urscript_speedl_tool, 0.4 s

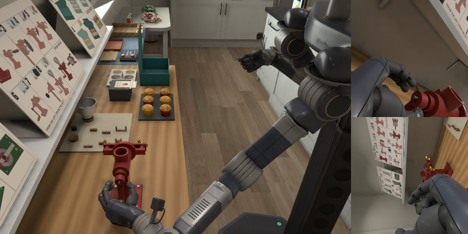R 301 396 1077, -19 -48 -86, -91 41 -3, 29, tips 15 16 124, 15 77 125, 7 43 74, -10 40 66, -21 39 60. L -146 617 593, -17 8 98, 98 7 17, 37, tips 15 -20 125, 24 -72 126, 6 -72 125, -10 -41 60, -22 -40 55. Base. Camera 781, 1 54 84, 100 -2 0

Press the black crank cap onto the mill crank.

speedl(in_tool([0.000, 0.000, 0.000, 0.00, 0.00, 0.00]), a=5) # right
rq_move(178) # right
set_thumb([0.000, 0.000, 0.000]) # right
set_index([0.000, 0.000, 0.000]) # right
set_middle([0.000, 0.000, 0.000]) # right
set_ring([0.000, 0.000, 0.000]) # right
set_little([0.000, 0.000, 0.000]) # right
speedl(in_tool([0.000, 0.000, -0.041, 0.00, 0.00, 0.00]), a=5) # left
rq_move(160) # left
set_thumb([0.000, 0.000, 0.000]) # left
set_index([0.000, 0.000, 0.000]) # left
set_middle([0.000, 0.000, 0.000]) # left
set_ring([0.000, -0.001, 0.002]) # left
set_little([-0.001, 0.000, 0.003]) # left
set_base([0.000, 0.000, 0.000])
